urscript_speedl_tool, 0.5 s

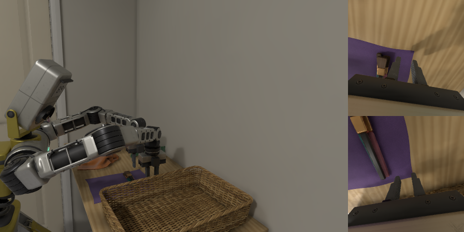R -79 488 946, 0 100 0, 88 0 48, 27. L -166 491 1102, 0 100 0, 88 0 48, 27. Base. Camera 532, 1 21 98, 100 -4 0

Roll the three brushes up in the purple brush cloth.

speedl(in_tool([0.003, 0.003, 0.048, 0.00, 0.00, 0.00]), a=5) # right
rq_move(192) # right
speedl(in_tool([-0.002, 0.000, 0.044, 0.00, -0.01, -0.01]), a=5) # left
rq_move(192) # left
set_base([0.000, 0.000, 0.000])
